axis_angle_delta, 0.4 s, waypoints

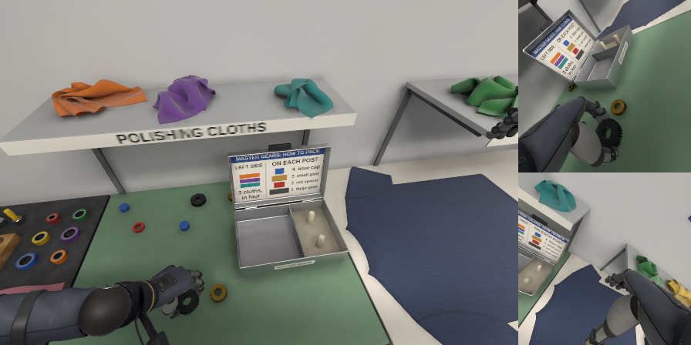R 427 -435 449, 0 0 -100, 100 0 0, 96, tips 15 -12 123, 21 106 124, 4 106 125, -13 107 122, -28 104 102. L 327 179 66, 0 0 -100, -81 58 0, 50, tips 15 -14 125, 24 -78 125, 6 -79 126, -10 -41 56, -22 -41 51. Head 0 43. Camera 132 0 678, 73 0 -68, 0 -100 0

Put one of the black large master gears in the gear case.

right position: 0.1 -0.1 -0.1
left position: 5.1 -5.1 3.7; rotation: -0.03 0.84 -0.53 0.1; gripper: 3.5; thumb: 0.1 -2.1 -0.3; index: -0.1 1.0 -0.1; middle: 0.0 1.1 -0.2; ring: 0.0 -0.2 -0.1; little: 0.0 0.0 0.0
